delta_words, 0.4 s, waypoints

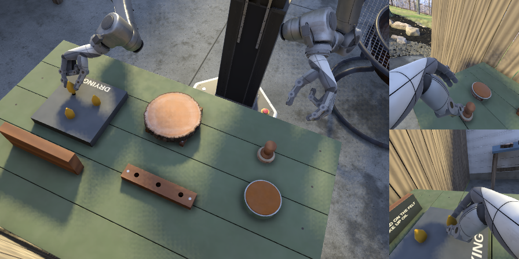R -369 721 615, -22 70 -68, -95 1 31, 8, tips 16 34 134, 17 68 135, 7 49 68, -12 47 60. L 317 617 464, -52 70 -49, -69 0 73, 52, tips 13 -17 134, 26 -85 136, 7 -85 135, -11 -43 71. Base. Camera 791, 4 85 53, 100 -4 0

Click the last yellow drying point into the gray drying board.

R down 11 tipaway 0 close 8t505541480i508457477m500500500r500499500 L right 0t500501500i500500499m500500500r500500500 B500500500
